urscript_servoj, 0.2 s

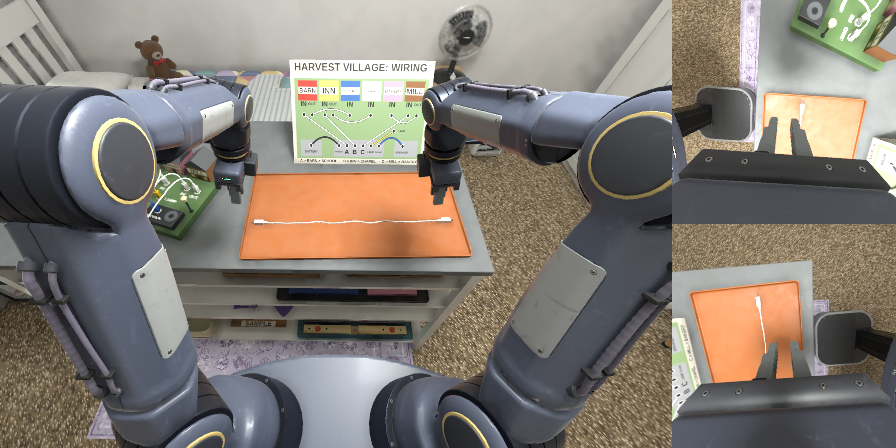R joints -22 28 -16 91 -24 68 -72, 477 -221 195, 0 -18 -98, -100 0 0, 18. L joints -39 33 -40 91 -11 65 -83, 479 217 196, 0 18 -98, 100 0 0, 18. Torso joints 539. Base. Head 0 54. Camera 36 0 697, 58 0 -81, 0 -100 0
servoj([-0.3780, 0.4886, -0.2787, 1.5929, -0.4247, 1.1838, -1.2626]) # right
rq_move(213) # right
servoj([-0.6762, 0.5738, -0.7042, 1.5856, -0.1850, 1.1347, -1.4416]) # left
rq_move(213) # left
set_torso([0.539])
set_base([0.000, 0.000, 0.0000])
set_head([0.0003, 0.9506])

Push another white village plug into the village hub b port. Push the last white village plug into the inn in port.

servoj([-0.3795, 0.4912, -0.2803, 1.5930, -0.4288, 1.1825, -1.2596]) # right
servoj([-0.6773, 0.5769, -0.7050, 1.5858, -0.1871, 1.1326, -1.4392]) # left
